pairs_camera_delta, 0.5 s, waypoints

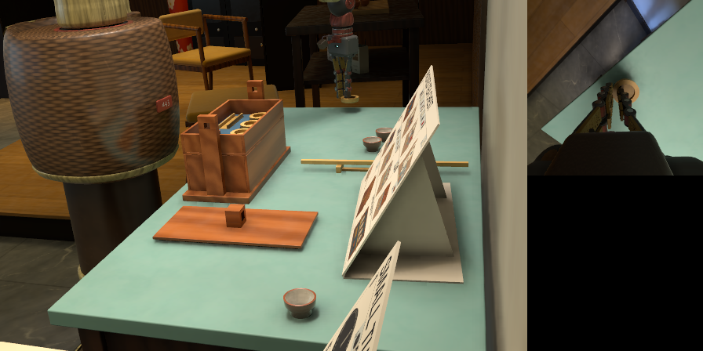R 260 -268 1969, 9 93 36, 57 25 -78, 9. Base. Camera 1313, -9 -93 -35

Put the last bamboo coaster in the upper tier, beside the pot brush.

position x=-46 y=-41 z=-90 rotation rx=-0.4 ry=-3.7 rz=-1.3 grip=-2 | base forward=+0 left=+0 turn_left=+0.0
